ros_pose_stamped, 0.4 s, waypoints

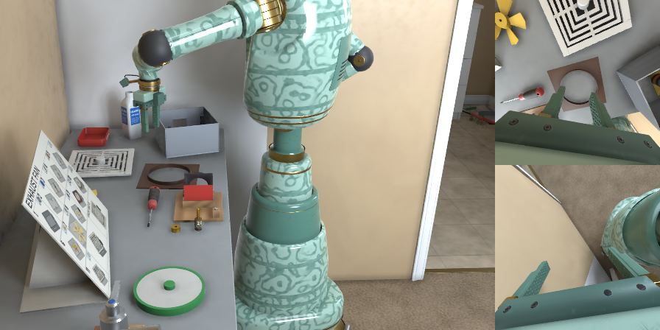R 12 -276 799, -29 -20 -94, -1 98 -21, 110. L 391 246 952, 1 3 -100, -17 -99 -3, 46. Base. Camera -426 1743 1579, 28 -87 -41, -95 -32 2
right_pose: {position: {x: 0.0121, y: -0.2762, z: 0.7990}, orientation: {x: -0.012, y: -0.984, z: 0.105, w: 0.147}}
right_gripper: {position: 0.1100}
left_pose: {position: {x: 0.3909, y: 0.2456, z: 0.9518}, orientation: {x: -0.996, y: 0.083, z: -0.006, w: 0.013}}
left_gripper: {position: 0.0459}
base: {forward: 0.0000, left: 0.0000, turn_left: 0.000}

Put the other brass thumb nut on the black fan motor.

right_pose: {position: {x: 0.0121, y: -0.2763, z: 0.7990}, orientation: {x: -0.012, y: -0.984, z: 0.105, w: 0.146}}
left_pose: {position: {x: 0.3547, y: 0.3768, z: 0.9091}, orientation: {x: -0.989, y: -0.146, z: -0.002, w: 0.007}}
